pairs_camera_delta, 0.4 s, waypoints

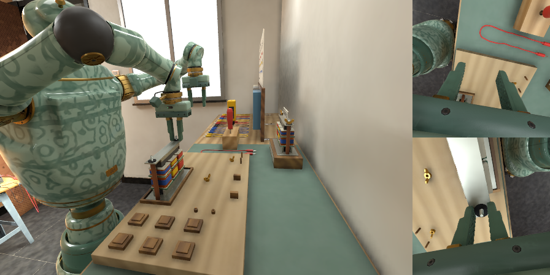R -104 -2 687, 6 95 29, -97 -1 23, 20. L -38 -148 880, 7 96 28, 97 -1 -23, 48. Base. Camera 348, -7 -95 -29

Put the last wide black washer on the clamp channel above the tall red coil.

R: position x=+0 y=+0 z=+0 grip=+12 | L: position x=+0 y=+0 z=+0 | base forward=+0 left=+0 turn_left=+0.0
